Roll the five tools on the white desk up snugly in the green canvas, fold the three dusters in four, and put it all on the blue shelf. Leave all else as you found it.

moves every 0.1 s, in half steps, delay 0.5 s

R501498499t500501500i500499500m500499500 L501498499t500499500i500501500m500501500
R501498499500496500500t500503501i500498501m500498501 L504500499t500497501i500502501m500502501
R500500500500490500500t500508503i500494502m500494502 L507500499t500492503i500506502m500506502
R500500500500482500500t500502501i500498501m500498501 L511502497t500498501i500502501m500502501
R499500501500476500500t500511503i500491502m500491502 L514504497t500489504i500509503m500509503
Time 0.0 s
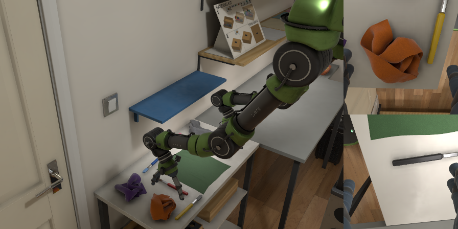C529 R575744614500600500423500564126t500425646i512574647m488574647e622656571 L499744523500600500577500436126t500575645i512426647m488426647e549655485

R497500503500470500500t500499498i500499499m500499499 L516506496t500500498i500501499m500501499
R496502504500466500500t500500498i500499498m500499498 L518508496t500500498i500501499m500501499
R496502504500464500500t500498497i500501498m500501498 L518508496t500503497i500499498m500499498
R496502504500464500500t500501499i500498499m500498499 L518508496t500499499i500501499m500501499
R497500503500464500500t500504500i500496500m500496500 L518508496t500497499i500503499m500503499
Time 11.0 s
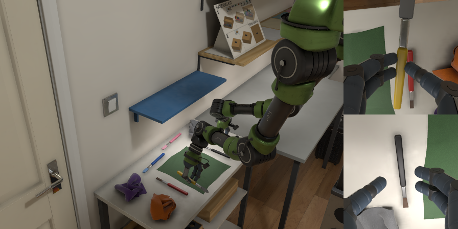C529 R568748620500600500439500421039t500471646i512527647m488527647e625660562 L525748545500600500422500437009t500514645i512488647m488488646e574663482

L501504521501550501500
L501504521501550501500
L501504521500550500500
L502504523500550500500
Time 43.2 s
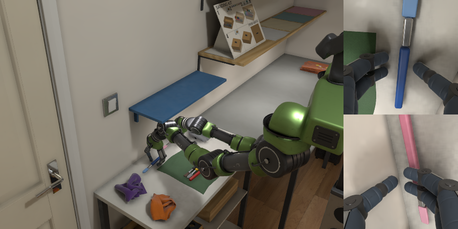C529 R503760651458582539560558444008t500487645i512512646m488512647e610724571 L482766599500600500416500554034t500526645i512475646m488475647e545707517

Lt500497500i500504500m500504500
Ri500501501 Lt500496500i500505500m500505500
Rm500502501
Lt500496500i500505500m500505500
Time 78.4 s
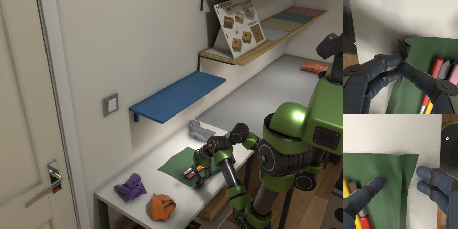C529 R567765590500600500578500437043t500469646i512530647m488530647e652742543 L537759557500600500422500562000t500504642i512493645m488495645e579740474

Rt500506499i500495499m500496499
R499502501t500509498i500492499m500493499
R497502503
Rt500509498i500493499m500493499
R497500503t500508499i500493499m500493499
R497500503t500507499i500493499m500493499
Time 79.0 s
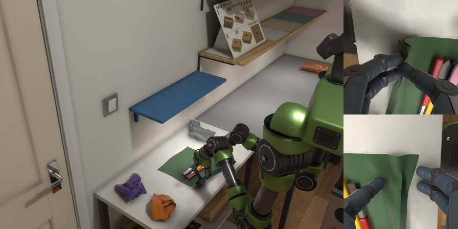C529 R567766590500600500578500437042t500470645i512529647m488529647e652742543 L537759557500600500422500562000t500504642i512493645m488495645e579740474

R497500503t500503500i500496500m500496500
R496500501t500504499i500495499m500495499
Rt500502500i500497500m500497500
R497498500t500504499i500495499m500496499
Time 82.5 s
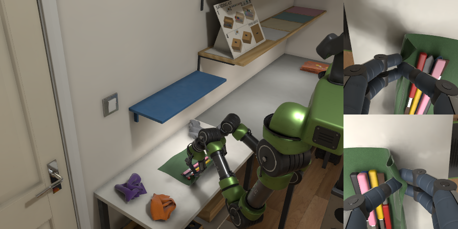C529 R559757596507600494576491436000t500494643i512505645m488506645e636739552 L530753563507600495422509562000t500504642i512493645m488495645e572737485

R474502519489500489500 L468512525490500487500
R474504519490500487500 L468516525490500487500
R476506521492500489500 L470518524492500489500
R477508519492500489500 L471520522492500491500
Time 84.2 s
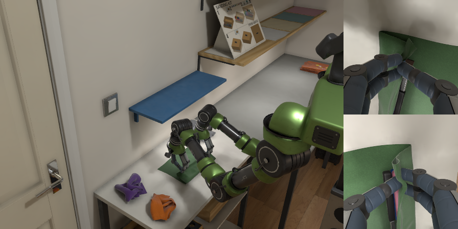C529 R547759606526594478572466440000t500494643i512505645m488506645e615729565 L515759575526594479426534559000t500504642i512493645m488495645e557724504

R491500508508504509500t500495502i500504501m500504501 L491500506507500510500t500511503i500493501m500491501
R489500508510504510500t500491502i500509501m500509501 L490500507510500510500t500511503i500492502m500491502
R489500508511504511500t500491503m500508502 L490500507511500511500i500494501m500494501
R487500510513504513500t500491501i500509501m500509501 L490500507511500514500t500505500i500495500m500495500
R490500510514502514500t500495501i500505501m500505501 L491502508512500516500t500504500i500496500m500496500
R490500510512500516500t500494500i500506500m500507500 L491502508512500516500t500505500i500495500m500495500
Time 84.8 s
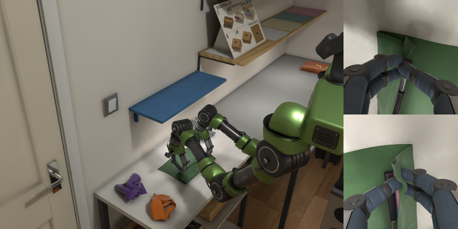C529 R546759607524595479572468438000t500494643i512506645m488506645e616729565 L514759575524595480426531559000t500508644i512491645m488492645e557724504

R490500510512500516500i500504500m500504500 L490504507512500516500m500496500
R487500510514500517500t500495500i500505500m500505500 L490502507514500517500t500504500i500496500m500496500
R486502511515500516500 L490504507514500517500t500503500i500496500m500496500
R486504511517500517500t500497500i500503500m500503500 L489504508515500519500
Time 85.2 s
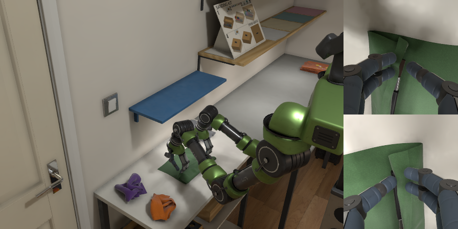C529 R544759609518597485572476435014t500484646i512515646m488515647e617730564 L513759576518597486424523560017t500518645i512484646m488484646e559726502

R484504512517500517500i500502500 L487504510514500517500
R484508512513500513500 L489506508511500514500
R486510511 L489508508
R486512511 L490510510
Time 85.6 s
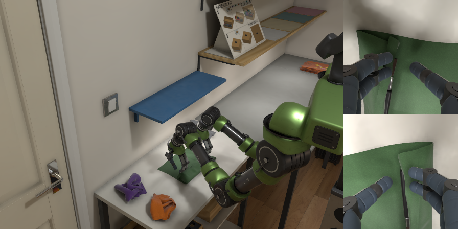C529 R542760611509599491574487434025t500478646i512520647m488520647e620732562 L511760578509599492422512562026t500522646i512480647m488480646e561728499

R487512513 L490512510
R487514513 L487512510
R487512513 L487510510
R489512508 L489508508
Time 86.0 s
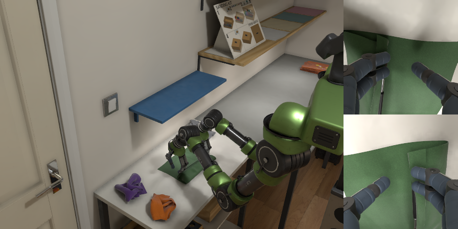C529 R539761613501600499574498433029t500476646i512523647m488523647e622733560 L508761580501600499422501562030t500524646i512477647m488477647e563730497

R490508507 L491504506
hold
L499500501
L500500500
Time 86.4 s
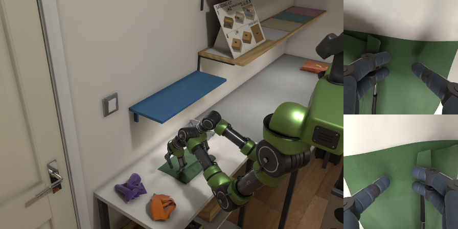C529 R537763615501600500574499433029t500476646i512523647m488523647e621733561 L507763582500600500422500562030t500524646i512477647m488477647e562729498

hold
hold
R503494497 L503494497
R501488496t500499500i500501500m500501500 L506488497t500501500
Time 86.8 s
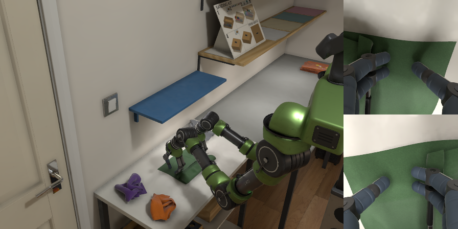C529 R535764616501600500574499433029t500476646i512523647m488523647e620732562 L505764583500600500422500562030t500524646i512477647m488477647e561728499

R503478492 L510478496
R502472490 L514472497
R503468489501498501500 L516468496
R504468487 L516468496i500499500m500499500
R504468487 L517468495
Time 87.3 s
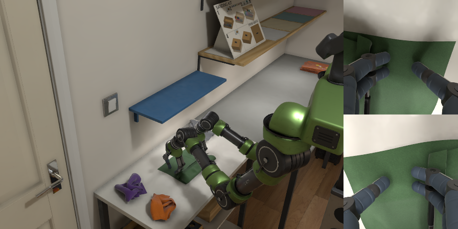C529 R535764616501600500574499433030t500476646i512523647m488523647e620732562 L505764583500600500422500562030t500524646i512477647m488477647e561728499

R503468486500498500500 L518468496
R505474482 L521474496
R506480477 L526482495
R510490473 L530490493
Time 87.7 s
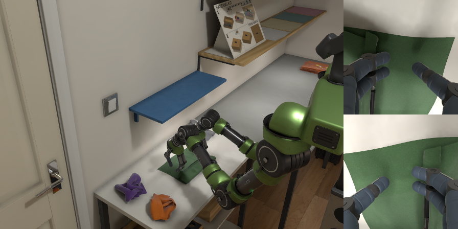C529 R536760615500600500575500434031t500475646i512524647m488524647e620732562 L507760582500600500422500562031t500525646i512477647m488477647e562728499

R513494471 L534494492
R515496469 L535496493
R513496468 L535496493
R513498468 L535498493
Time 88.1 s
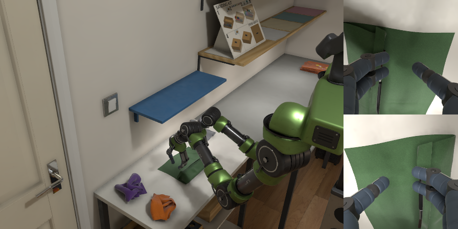C529 R536756612500600500575500434031t500475646i512524647m488524647e620732561 L510756582500600500422500562032t500525646i512476647m488476647e563729499

R512500469 L533500493
R510510476 L526510495
R507520485 L516518496
R500522497 L504522501
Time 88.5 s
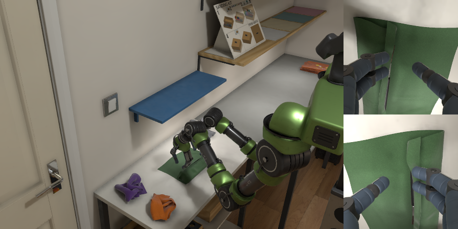C529 R538755608500600500575500434031t500475646i512524647m488524647e622734559 L515755581500600500422500562032t500525646i512476647m488476647e565730498

R493520504 L494520506
R486514511 L484516512
R480510517 L479510515
R477508519 L477508519
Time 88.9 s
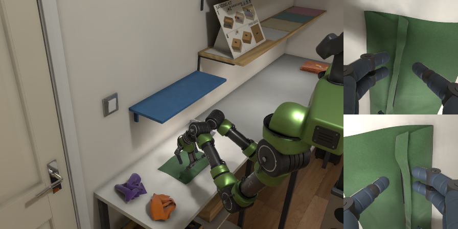C529 R540756604500600500575500434031t500475646i512524647m488524647e624735557 L520756581500600500422500562032t500525646i512476647m488476647e567731496

R476508521 L477508519
R478514518 L478512518
R478518518 L478516518
R480520517 L480518517
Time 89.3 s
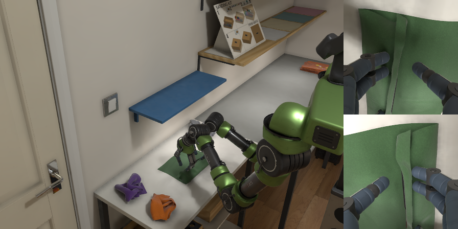C529 R538759605500600500575500434031t500475646i512524647m488524647e623734557 L518759582500600500422500562032t500525646i512476647m488476647e567731497

R481520515m500501500 L481520515
R484518512i500501500 L484518512
R487514510 L487514510
hold
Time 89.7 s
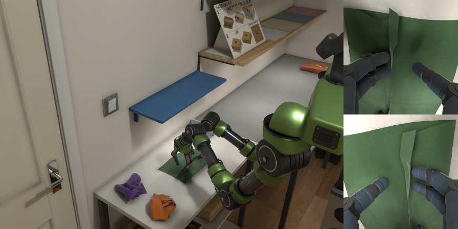C529 R534761609500600500575500434031t500475646i512523647m488523646e620733559 L514761585500600500422500562032t500525646i512476647m488476647e564729500

Rm500501501 L494508503
R499514501
hold
Lm500499501
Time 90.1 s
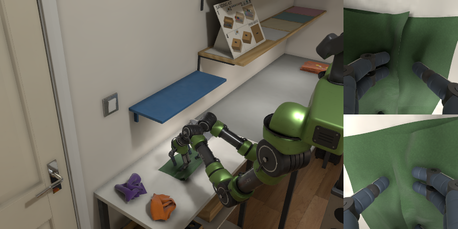C529 R531763611500600500575500434032t500475646i512524646m488524646e618731561 L512763588500600500422500562032t500525646i512476647m488476646e563727502

Ri500501502
Rm500500502
Lm500499502
hold
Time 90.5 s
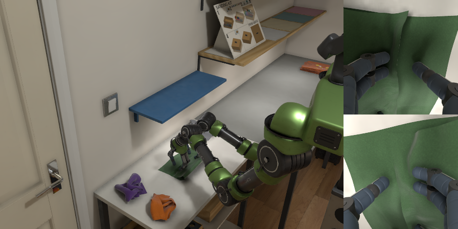C529 R531763611500600500575500434032t500475646i512524646m488524646e617731561 L511763588500600500422500562032t500525646i512476647m488476646e562727502

hold
R503506500 L500500497
R503494500 L500488497t500501500
R506482506 L496476493
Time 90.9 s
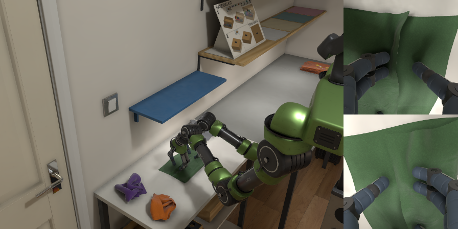C529 R531763611500600500575499434032t500475646i512524646m488524646e617731562 L511763588500600500422500562032t500525646i512476647m488476646e562727502

R510470510503502503500 L490466487500498503500m500499501
R518464519504506504500t500498500i500502500m500502500 L483462477503494506500t500501500i500498500m500499500
R525466529507512507500t500501500i500499499m500499499 L476466467506488509500t500499500i500499500m500501499
R532476539508516509500t500497500i500502499m500502499 L468478458507486510500t500502500i500497500m500498499
R535488547511518509500t500500499i500499499m500499499 L460488453507484510500t500500499i500500499m500500499
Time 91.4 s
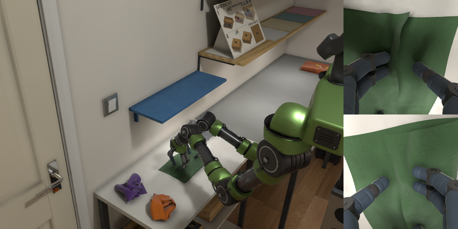C529 R531762612501600500575499434032t500475646i512525647m488524647e617731562 L510762588500600500422500562033t500525646i512476647m488475648e562727502

R537494553511518509500t500496500i500503500m500504500 L453494448507482510500t500504500i500497500m500496500
R540498556511518509500t500499500i500501500m500501500 L453496445508482511500t500501500i500499500m500499500
R539496554511520509500t500496500i500504500m500504500 L453496445507482513500t500504500i500496500m500496500
R539496552511520509500t500499500i500501500m500501500 L456498448507482513500t500501500i500499500m500499500
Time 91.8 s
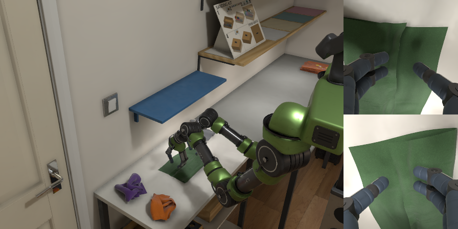C529 R534757616498600502572503431033t500475646i512525647m488524647e618732562 L507757584496600502419496558034t500526646i512475647m488475647e562728500

R535496547510518507500t500497500i500503500m500503500 L460498453505484511500t500503500i500497500m500497500
R530498543508514506500 L465498458506486509500
R522498531m500502500 L474498470
R514500517503506503500 L485498481
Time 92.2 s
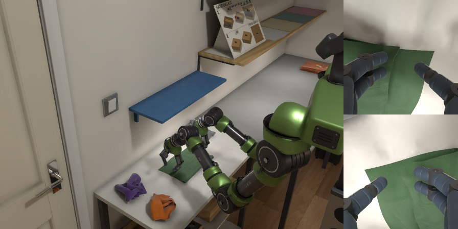C529 R539757625493599508565511424038t500472645i512527647m488527647e623733563 L499757576490599505414489550038t500528646i512473646m488473647e562731494

L493498490500498503500
L499500496
hold
R501498499
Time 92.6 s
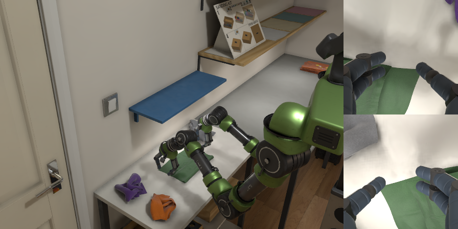C529 R544756632491599513557516420043t500469645i512529647m488529647e625734563 L494756570485599507411483543043t500531645i512471646m488470647e563733490

Rm500501500
R499498493500498500500t500498500i500502500m500502500
R496498482499496499500t500499500i500501500m500501500
R492496469497492497500t500496500i500504500m500504500
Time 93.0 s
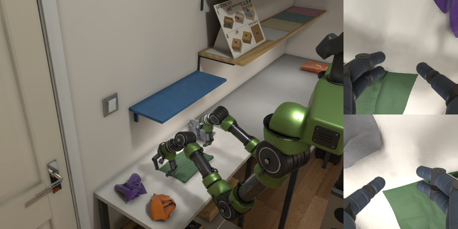C529 R545756633490599514556517419043t500469645i512530647m488530647e626734563 L492756569484598507411482542044t500531645i512471646m488470647e563733490

R489496460496490496500t500499500i500501500m500501500
R487496455496488496500t500494500i500506500m500506500
R484496452496486496500t500499500i500501500m500501500 L501498499
R484496449494486494500t500493500i500507500m500507500
R485496447494486494500t500499500i500501500m500501500
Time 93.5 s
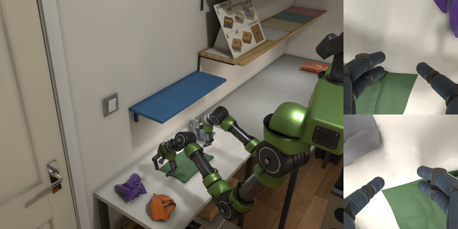C529 R544756631491599513558516420046t500468645i512531647m488531647e626734562 L492756569484598507411482542044t500531645i512471646m488470647e563733490

R484494446494486494500t500493500i500508500m500507500
R485494447493486496500t500499500i500501500m500501500
R484494446493486496500t500492500i500508500m500508500
R484494449493486496500t500499500i500501500m500501500
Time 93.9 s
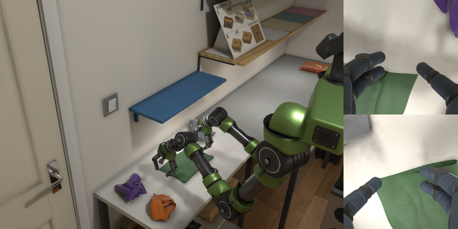C529 R542756624492599510563513424053t500464645i512535647m488535647e625734561 L492756569484598507411482542044t500531645i512471646m488470647e563733490

R484496449494488494500t500492500i500508500m500508500
R484496446494488494500t500499500i500501500m500501500
R484496446494486494500t500492500i500508500m500508500
R484496446494486494500t500499500i500501500m500501500
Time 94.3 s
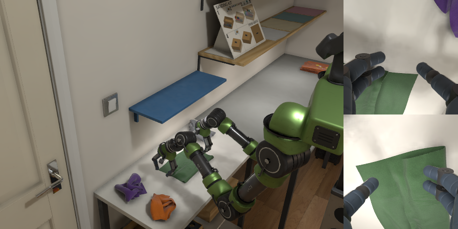C529 R539755616495600507569509428063t500460646i512539647m488539647e624734559 L492756569484598507411482542044t500531645i512471646m488470647e563733490

R482500447494486494500t500492500i500508500m500508500
R481504446494488497500t500498500i500501500m500502500
R478510446t500494500i500507500m500507500
R478518446t500498500i500502500m500502500
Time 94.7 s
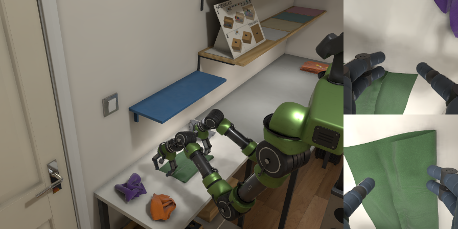C529 R537755608497600504574504433073t500454646i512544647m488544647e622734558 L492756569484598507411482542044t500531645i512471646m488470647e563733490

R480528453499498499500t500496500i500505500m500505500
R484536460
R488542473
R493542482
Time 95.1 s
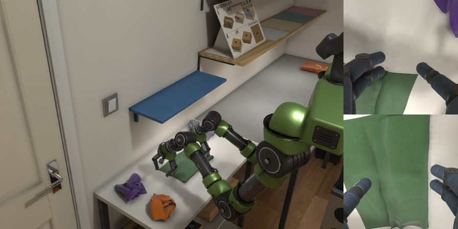C529 R534756599500600501579501438083t500449646i512549647m488549647e621734556 L492756569484598507411482542044t500531645i512471646m488470647e563733490

R496534490
R500520494
hold
R501502499
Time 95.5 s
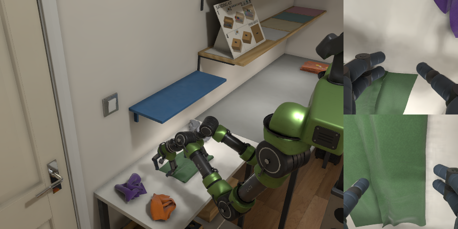C529 R531761593500600500579500439091t500446646i512554647m488554647e621734554 L492756569484598507411482542044t500531645i512471646m488470647e563733490

hold
hold
Rt500502500i500498500m500498500
R504498499t500503500i500499500m500499500
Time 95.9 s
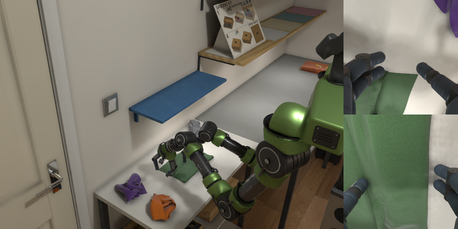C529 R530765592500600500579500439091t500445646i512554647m488554647e622735553 L492756569484598507411482542044t500531645i512471646m488470647e563733490

Ri500498500m500498500
R506498497t500501500i500500499m500500499
R504498496t500504500i500497500m500497500
Rt500504500i500496500m500496500
R504500496t500504500i500495500m500495500
R504500496t500504500
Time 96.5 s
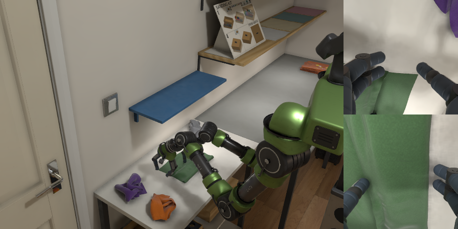C529 R530765592500600500579500439088t500448646i512553647m488553647e622735553 L492756569484598507411482542044t500531645i512471646m488470647e563733490

Rt500504500i500496500m500496500
R504498496t500505500i500495500m500495500
Ri500495500m500495500
R504498496t500505500i500495500m500495500
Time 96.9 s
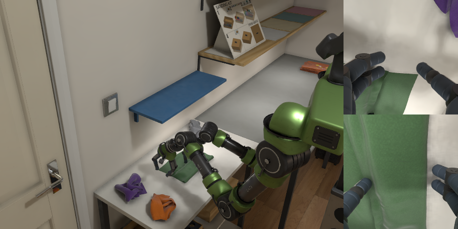C529 R531765591500600500579500439081t500451646i512549647m488550647e622735553 L492756569484598507411482542044t500531645i512471646m488470647e563733490

R504498496t500500499i500500499m500500499
R506498497t500504500i500497500m500497500
R506498497t500508500i500494500m500494500
R506500497t500511499i500492500m500492500
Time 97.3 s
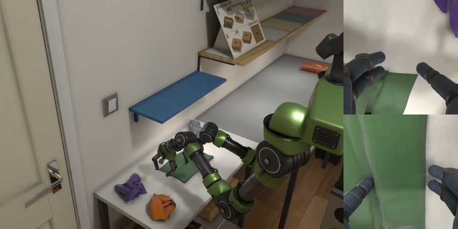C529 R531765591500600500579500439072t500455646i512544647m488545647e623735552 L492756569484598507411482542044t500531645i512471646m488470647e563733490

R504500496t500510499i500492500m500492500
R504500496
R504500496t500510499
Rm500492499
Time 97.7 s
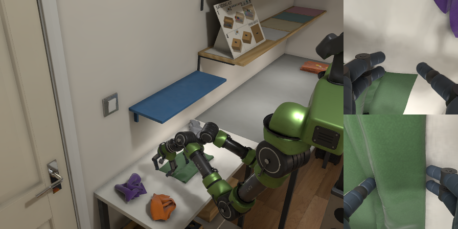C529 R532765591500600500579500439066t500459646i512541646m488542646e623735552 L492756569484598507411482542044t500531645i512471646m488470647e563733490

hold
hold
Ri500492499
hold
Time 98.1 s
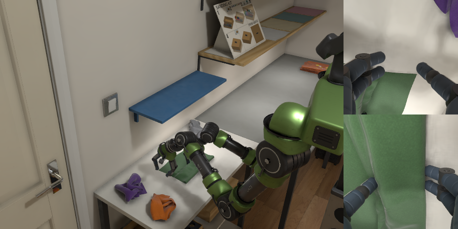C529 R532765590500600500579500439064t500460645i512540647m488541647e624736552 L492756569484598507411482542044t500531645i512471646m488470647e563733490

hold
R501498499503500503500t500512498i500492499m500491499
R503496497504500504500t500515498i500490499m500489499
R503496497506500509500
R503494497506500509500i500489499m500489499
R503494497507500510500t500515498
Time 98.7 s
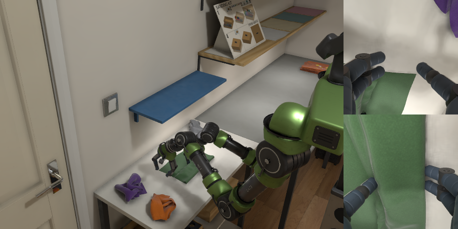C529 R532765590500600500579500439063t500460645i512539646m488540646e624736552 L492756569484598507411482542044t500531645i512471646m488470647e563733490

R503494497508500509500
R503492497508500509500
R503492497508500509500
R503494497506500509500
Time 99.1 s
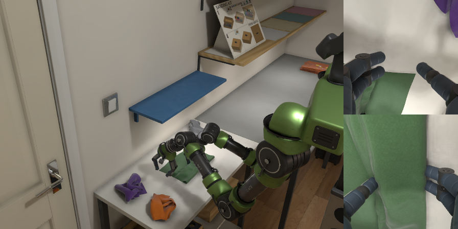C529 R532765590498600502579503439062t500461645i512539646m488540646e626736551 L492756569484598507411482542044t500531645i512471646m488470647e563733490

R504494499506500509500
R504492499506500509500
R503492500507500507500
R501494499506500506500
